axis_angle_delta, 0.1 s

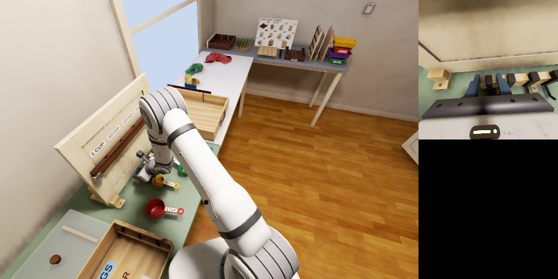R 586 348 65, 41 66 -64, 85 -53 0, 36. Base. Camera 2 131 838, 67 -17 -72, -24 -97 0

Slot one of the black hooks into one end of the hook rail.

position: 0.0 0.0 0.0; rotation: 0.98 -0.18 0.01 0.4; gripper: 0.0
base: 0.0 0.0 0.0
